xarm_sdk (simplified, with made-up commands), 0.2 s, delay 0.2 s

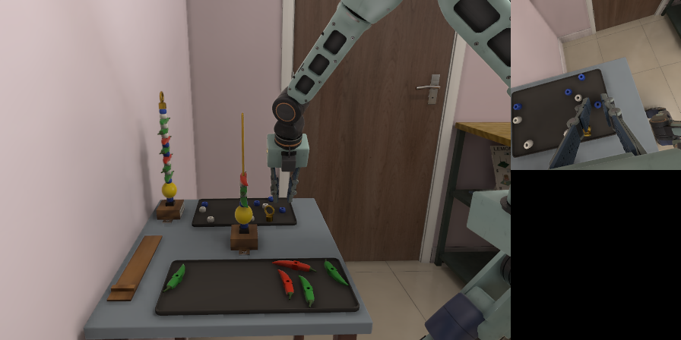R 426 -376 817, -3 -42 -91, -100 8 0, 25. Camera 598 501 1170, -10 -95 -30, -99 11 0
arm.set_servo_cartesian([426.2, -375.8, 816.5, -179.9, -24.8, -94.7])
arm.set_gripper_position(156)

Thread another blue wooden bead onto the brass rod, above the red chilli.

arm.set_servo_cartesian([427.5, -375.5, 802.0, -179.8, -24.9, -94.7])
